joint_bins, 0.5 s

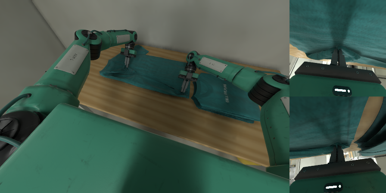R joints 81 17 -100 63 -56 108 -131, 563 -100 26, -75 2 -66, -2 -100 -1, 3. L joints 88 24 -118 37 119 -111 9, 665 353 30, -64 1 -77, -2 -100 0, 4. Torso joints 566. Base. Head 18 57. Camera 123 23 543, 51 17 -84, 31 -95 0

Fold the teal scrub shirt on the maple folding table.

128 127 128 124 127 129 126 1 126 124 128 120 127 126 124 1 128 128 128 128 128 128
